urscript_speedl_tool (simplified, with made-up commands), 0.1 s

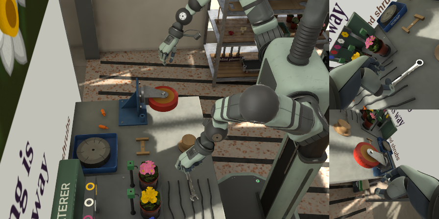R 29 924 1173, 0 100 0, -72 0 -69, 11, tips 13 23 104, 13 56 105, 5 37 62, -8 34 55. L 104 990 675, 17 99 4, 95 -17 28, 15, tips 14 -20 90, 14 -59 92, 5 -37 62, -9 -34 55. Base. Camera 1082, 1 72 69, 100 -2 0

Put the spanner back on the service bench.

halt
